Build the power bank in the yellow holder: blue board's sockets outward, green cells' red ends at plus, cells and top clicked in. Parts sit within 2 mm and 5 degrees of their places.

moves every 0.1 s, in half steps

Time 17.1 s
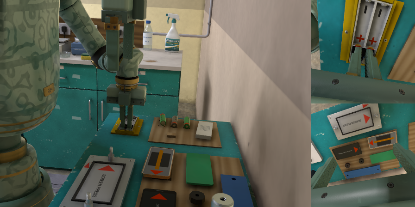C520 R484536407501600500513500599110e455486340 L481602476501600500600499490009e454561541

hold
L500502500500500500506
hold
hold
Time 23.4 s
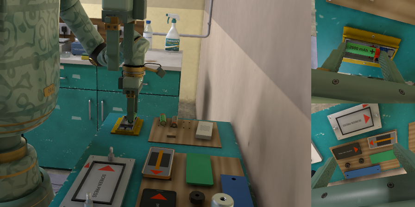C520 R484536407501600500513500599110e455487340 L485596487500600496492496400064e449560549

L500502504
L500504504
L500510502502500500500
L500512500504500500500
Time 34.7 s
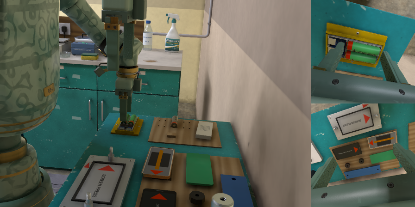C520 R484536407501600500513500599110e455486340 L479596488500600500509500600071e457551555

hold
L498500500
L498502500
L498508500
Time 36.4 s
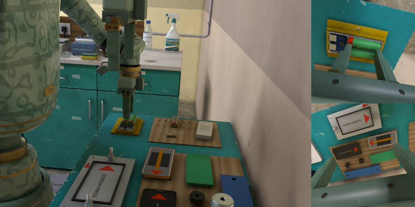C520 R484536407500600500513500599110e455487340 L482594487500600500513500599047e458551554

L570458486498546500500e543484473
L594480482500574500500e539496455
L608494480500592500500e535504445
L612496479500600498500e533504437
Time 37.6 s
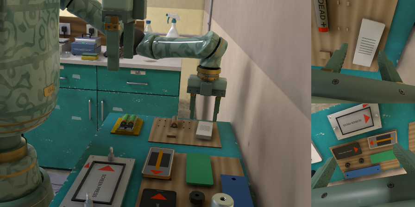C520 R484536407501600500513500599110e455486340 L540593477499600500598501480058e481541519

L516516498500502496500
hold
hold
L500500502500500500500
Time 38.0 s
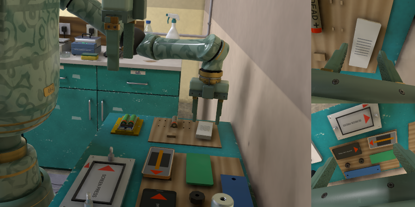C520 R484536407501600500513500599110e455486340 L541594477500600500598500479058e481541517

hold
hold
L498510498
L498522498
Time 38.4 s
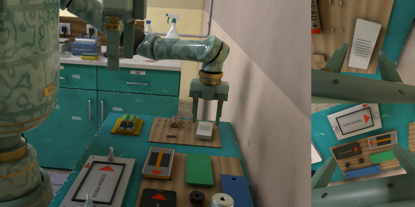C520 R484536407501600500513500599110e455486340 L541596477500600500598500479058e482541517

L498528498
L498524498
L498516498
L498508500
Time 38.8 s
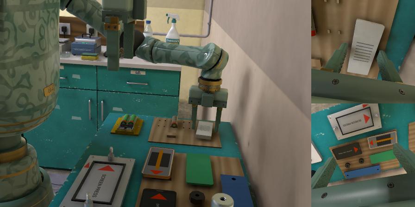C520 R484536407501600500513500599110e455486340 L541601476500600500598500479058e481542516

hold
hold
L500500500500500500484
hold
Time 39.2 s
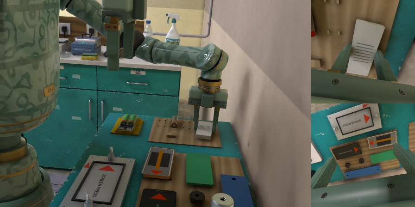C520 R484536407501600500513500599110e455486340 L541601476500600500598500479044e481542516

hold
hold
L500498500500500500496
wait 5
L498498500
hold
hold
hold
L498484502
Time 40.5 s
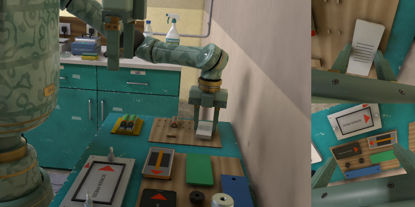C520 R484536407501600500513500599110e455486340 L541601476500600500598500479044e481542516

L494468502
L478454503
L454450505500498500500
L426462510500496500500
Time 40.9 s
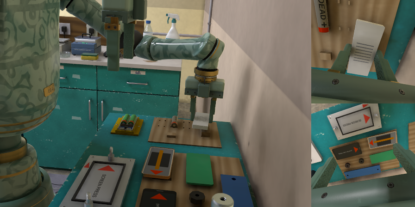C520 R484536407500600500513500599110e455486340 L536592477501600500598499480044e479544521

L404480510500494502500
L394494512500492502500
L392500512500492504500
L392502510500492504500e463516555
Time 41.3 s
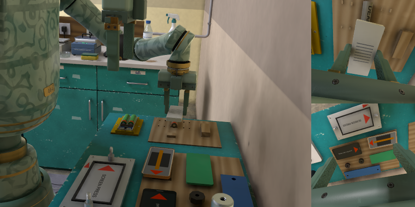C520 R484536407500600500513500599110e455487340 L515589479501600500599498485044e471549535

L392502510502492504500e465512551
L392502512502492502500e467508549
L396504512500494502500e469506545
L408510510500496504500e469508535
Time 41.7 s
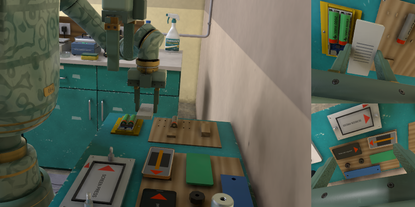C520 R484536407500600500513500599110e455487340 L493590481501600500600499490044e464552545

L426516508500496504500
L450522503
L472524503
L488516500
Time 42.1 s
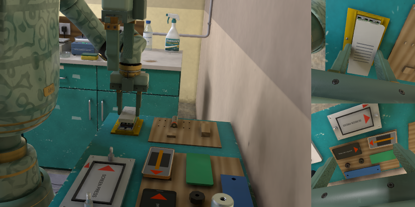C520 R484536407501600500513500599110e455486340 L482594483500600500600500492044e458554549

hold
hold
hold
L500510502498500498500
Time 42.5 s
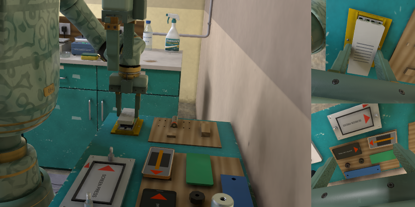C520 R484536407501600500513500599110e455486340 L481595483500600500600500492044e457555549

L500522504498502498500
L500520504
L500512502
L500508500
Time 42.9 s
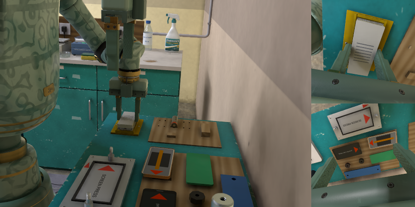C520 R484536407501600500513500599110e455486340 L481598483501600500600499491044e455556549

hold
hold
hold
L500494500
L500486500e496500504
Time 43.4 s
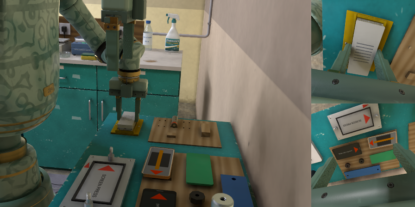C520 R484536407501600500513500599110e455487340 L482598483501600500600499491044e455556549

L498488500e498500502
L498494500
hold
hold
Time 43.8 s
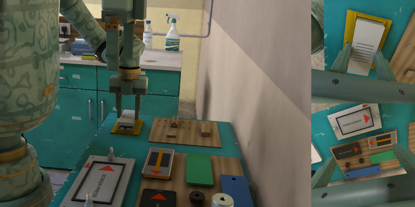C520 R484536407501600500513500599110e455486340 L482596483500600499600499491044e455556549

L500504502
L500508502498500500500
L500510500
L500510500
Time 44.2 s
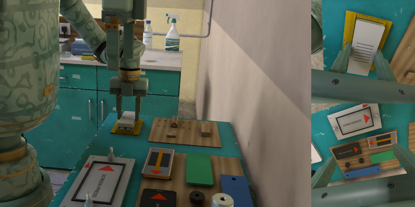C520 R484536407501600500513500599110e455486340 L482597483500600498600500491044e454557549

L500506500
hold
hold
L500502500500500500510
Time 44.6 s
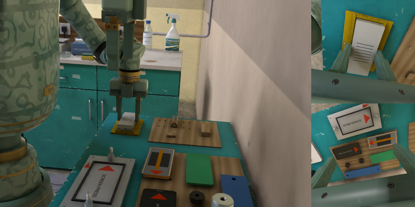C520 R484536407501600500513500599110e455486340 L482598483500600498600500491044e453557549

hold
L498500500
hold
L498492500
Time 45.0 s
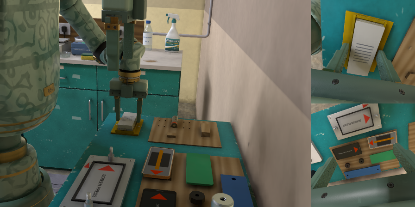C520 R484536407501600500513500599110e455486340 L482599483500600499600500491054e453557549

L498482500
L500480500
L500486500
hold
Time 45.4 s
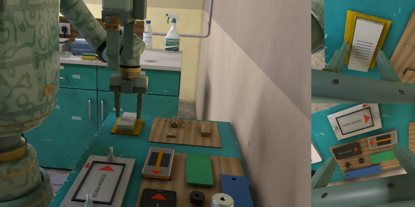C520 R484536407501600500513500599110e455486340 L482595483500600498600500491054e455556550

hold
hold
L500500498500500500472
hold
hold
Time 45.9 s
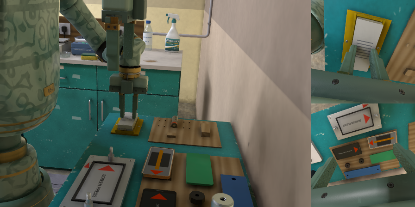C520 R484536407501600500513500599110e455486340 L482595483500600499600500491026e455556549

hold
L498504500
L498512500
L498516500
L500518502
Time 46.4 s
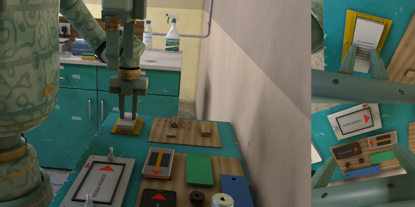C520 R484536407501600500513500599110e455486340 L482597483500600498600499491026e455556549

L500522502
L500526500
L500528500e480518494
hold
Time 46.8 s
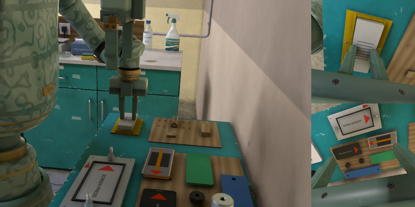C520 R483536407501600500513500599110e455486340 L482597483501600499600499491026e454557549

hold
hold
L500512502
L500490502
